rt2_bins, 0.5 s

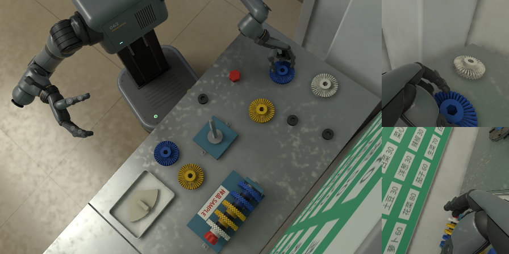R 380 -306 390, 64 77 6, 74 -59 -34, 96, tips 17 -13 122, 29 106 124, 6 107 125, -18 107 121. L 501 408 38, 63 -26 -73, -29 -95 9, 37, tips 17 -10 124, 27 -82 125, 6 -44 75, -13 -40 67. Base. Camera 978 -137 1534, -31 7 -95, 55 82 -12

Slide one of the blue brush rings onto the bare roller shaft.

0 128 128 128 128 128 128 0 128 128 128 128 128 128 128 128 128 128 128 128 129 127 121 128 128 128 163 128 125 128 128 130 128 128 128 128 128 128 128 128 128 128
